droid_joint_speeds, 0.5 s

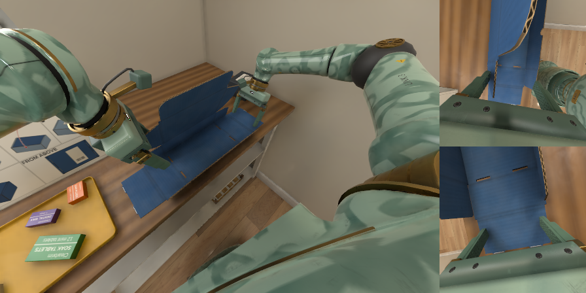R joints 108 57 -113 74 147 -86 -71, 549 -366 817, -9 37 -92, 97 23 0, 108. L joints 98 22 -71 117 121 -110 44, 433 -3 968, 12 -30 -94, -99 -11 -9, 91. Torso joints 217. Base. Camera 182 -35 1242, 52 -30 -80, -49 -87 0

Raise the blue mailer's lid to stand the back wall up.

[0.00, 0.00, 0.00, 0.00, 0.00, 0.00, 0.00, 0.02, -0.31, -0.03, -0.22, 0.33, -0.43, 0.17, 0.22, 0.27, 0.000, 0.000, 0.000, 0.000]
